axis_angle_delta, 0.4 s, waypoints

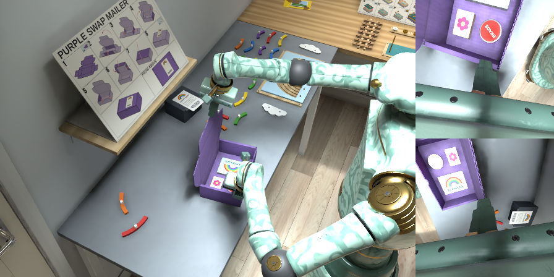R 615 -52 293, 21 0 -98, 98 1 21, 0. L 485 93 90, 26 -29 -92, -96 -8 -25, 0. Base. Camera 307 901 1272, 22 -63 -74, -95 -31 -1

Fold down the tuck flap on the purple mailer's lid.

right position: -1.7 -0.1 -1.1; rotation: 0.89 -0.41 -0.18 0.1
left position: 0.0 -0.1 -1.3; rotation: -0.12 -0.83 0.54 0.1
base: 0.0 0.0 0.0
